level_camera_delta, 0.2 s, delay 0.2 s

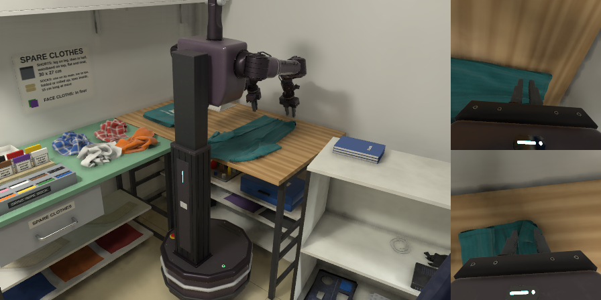R 413 783 2150, 22 94 26, 77 0 -64, 34. L 198 768 2192, 17 96 21, 46 -26 85, 12. Base. Camera 1661, 1 43 90, 100 -2 0

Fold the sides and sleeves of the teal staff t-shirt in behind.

R504509506500500500497 L563519546504502496496 B500500500
